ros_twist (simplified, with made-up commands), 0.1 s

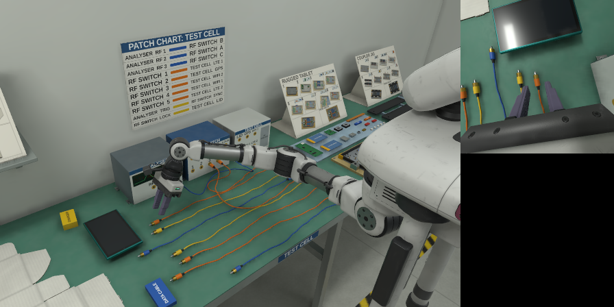R 816 343 858, 0 42 -91, 100 1 0, 31. Base. Camera -65 755 1666, 66 -54 -52, -62 -78 2

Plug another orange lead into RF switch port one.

twist: {linear: {x: -0.002, y: 0.030, z: -0.071}, angular: {x: 0.00, y: 0.00, z: 0.00}}
gripper: {position: 0.031}
cmd_vel: {linear: {x: 0.000, y: 0.000}, angular: {z: 0.00}}
